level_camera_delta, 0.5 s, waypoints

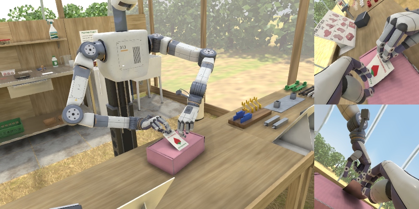R 18 532 978, 69 47 -55, 37 -88 -29, 0, tips 14 42 123, 23 53 124, 6 53 125, -10 43 56, -22 42 51. L 101 532 956, 0 100 0, 61 0 79, 21, tips 15 -29 124, 24 -65 125, 6 -65 125, -10 -40 66, -22 -39 60. Base. Camera 669, -2 36 93, 100 7 0

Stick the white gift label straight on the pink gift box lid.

R493523508500500500501t499506498i499496498m499495498r500500500l500500500 L471511473499508500499t500500500i500500500m500500500r500499500l501500499 B500500500
